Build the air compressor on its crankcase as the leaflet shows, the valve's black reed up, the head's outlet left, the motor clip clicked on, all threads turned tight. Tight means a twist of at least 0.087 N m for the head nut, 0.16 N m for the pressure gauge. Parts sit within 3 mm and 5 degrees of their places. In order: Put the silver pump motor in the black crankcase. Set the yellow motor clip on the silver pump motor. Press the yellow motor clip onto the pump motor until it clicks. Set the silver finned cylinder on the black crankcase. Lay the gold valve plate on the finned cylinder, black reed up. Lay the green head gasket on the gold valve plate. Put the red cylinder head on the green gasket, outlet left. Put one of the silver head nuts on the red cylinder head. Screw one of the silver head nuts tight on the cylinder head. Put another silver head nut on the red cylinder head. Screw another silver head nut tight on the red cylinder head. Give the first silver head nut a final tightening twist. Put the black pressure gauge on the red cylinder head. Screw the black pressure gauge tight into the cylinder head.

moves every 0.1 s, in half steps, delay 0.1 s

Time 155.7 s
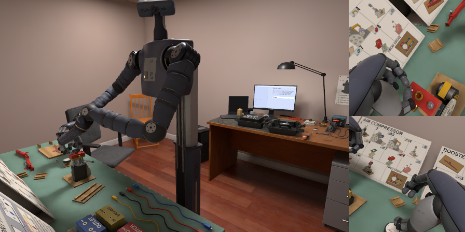C514 R351601529505581442448452429046t515516624i524577626m507577626r490540566l479539560e401538632 L380599479497599511595500530000t518465607i519445608m506456567r490458560l479460554e479564450

L500506500
Li500504499
Lt501497498i500504498
Lt501496498m500500499r500500499l500499499
L500504500500508500500t501494498i501506497m500500498r500500498
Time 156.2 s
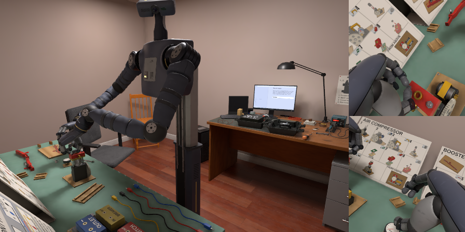C514 R351601529505581442448452429046t515516624i524577626m507577626r490540566l479539560e401538632 L380599479496599511595500530000t517465606i519445608m506456567r490458560l479460554e479564450

L499502502496546499500t501493497i501507496m500500497r500499498l500499498
L496502502490588497500t501492497r500499498
L495504504487604501500m500499498r500499498
L497504505488604504500l500500499
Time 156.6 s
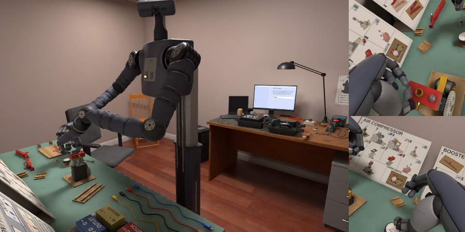C514 R351601529505581442448452429046t515516624i524577626m507577626r490540566l479539560e401538632 L380599479499600509600500508000t518465606i519445608m507456565r490458558l478459552e478559443

L498502506492602504500e459442464
L498504506495600504500e445430471
L499504504498600503500e438436490
L500504503499598502500
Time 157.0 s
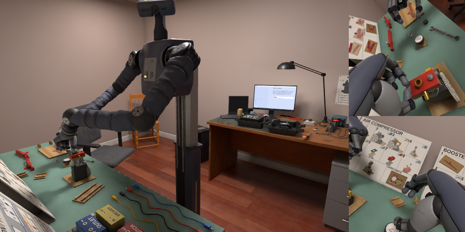C514 R351601529505581442448452429046t515516624i524577626m507577626r490540566l479539560e401538632 L379600480501600500571500430000t517465606i519445608m507455563r490457556l478459551e469546435

L500504503500600500500
L502504504501606498500
L502504504501598498500t500495498i501505498
L503502502501562498500t500499500i500501500e443466556
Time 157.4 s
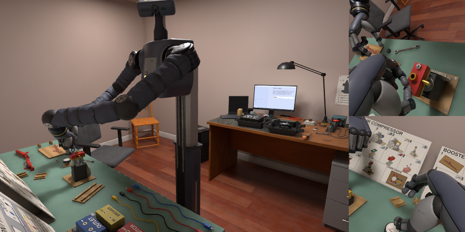C514 R351601530505581442448452429046t515516624i524577626m507577626r490540566l479539560e401538632 L379600480499600500504500400000t518465606i519445608m507455563r490457556l478459551e453537444

L502502501500526500500t500501500i500499500
L502500501500510500500t500503500i500497500
L501498498498492499500t500504500i500496500
L500498497498450499500i499495500
